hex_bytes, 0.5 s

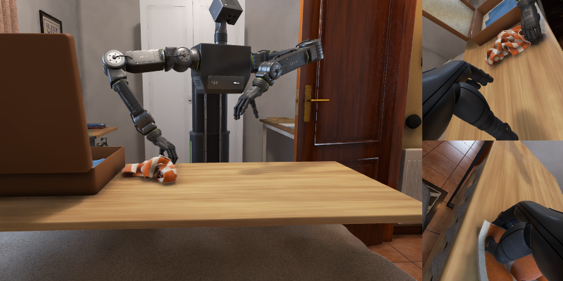R -183 279 1179, -3 100 1, 98 3 -22, 2, tips 15 40 97, 18 52 103, 4 58 103, -10 61 102, -23 63 92. L 136 79 1113, 0 100 0, 89 0 46, 81, tips 13 10 103, 17 -85 105, 3 -90 105, -11 -91 102, -23 -86 87. Base. Camera 1090, 0 15 99, 100 0 0

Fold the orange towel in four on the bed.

8047B87FE800800800FFF7F17E683A7F87CA8007FE7AB80680078A8017FE77F801800800800800800800000800800800800800800800800800800800800800800800800800800
